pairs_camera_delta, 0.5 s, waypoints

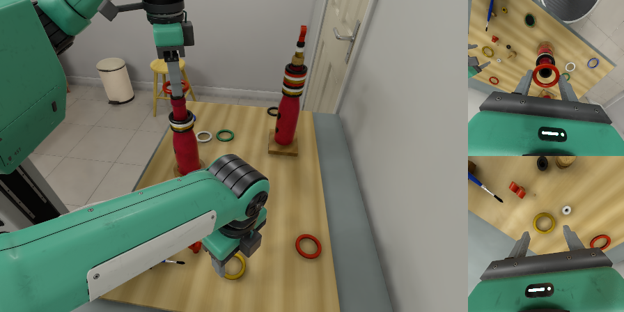R 2 193 491, 0 72 69, 70 -49 52, 71. L -122 -154 529, -1 73 69, -23 -67 71, 55. Base. Camera 542, 1 -73 -69

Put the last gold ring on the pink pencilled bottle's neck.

R: position x=-4 y=+25 z=+22 | L: position x=+0 y=+28 z=+26 grip=-10 | base forward=+0 left=+0 turn_left=+0.0
